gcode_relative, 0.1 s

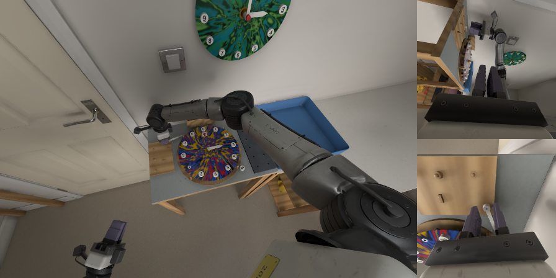R 644 -147 41, 5 10 -99, 94 -33 1, 26. L 418 163 118, 57 -82 2, -1 1 100, 8. Base. Head -43 59. Camera 209 -46 693, 37 -35 -86, -69 -73 0

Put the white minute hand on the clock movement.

T1 G91 G1 X0.0 Y0.1 Z-6.7 A0.5 B0.3 C0.4 S25.7
T2 G91 G1 X0.0 Y0.0 Z0.0 A0.0 B0.0 C0.0 S9.0
